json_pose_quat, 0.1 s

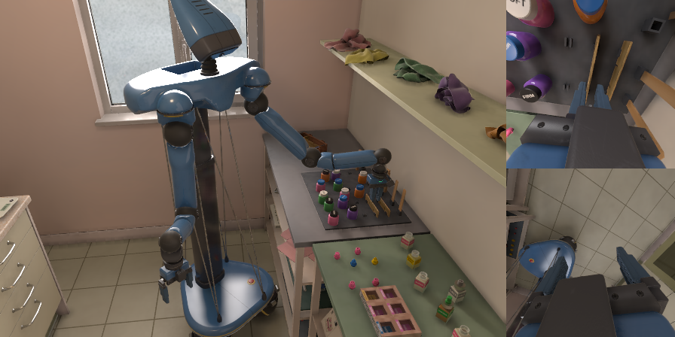R 336 -471 892, 5 -5 -100, 0 -100 5, 94. L 594 489 941, 0 0 -100, 64 77 0, 20. Base. Camera 1207 -936 1947, -61 61 -50, 71 70 -2
{"right": {"position": [0.336, -0.471, 0.892], "rotation": [0.024, 0.999, 0.000, 0.025], "gripper": 0.094}, "left": {"position": [0.594, 0.489, 0.941], "rotation": [0.000, -0.339, -0.941, 0.003], "gripper": 0.020}, "base": [0.000, 0.000, 0.000]}

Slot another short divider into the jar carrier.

{"left": {"position": [0.594, 0.489, 0.938], "rotation": [-0.002, -0.339, -0.941, 0.002]}}
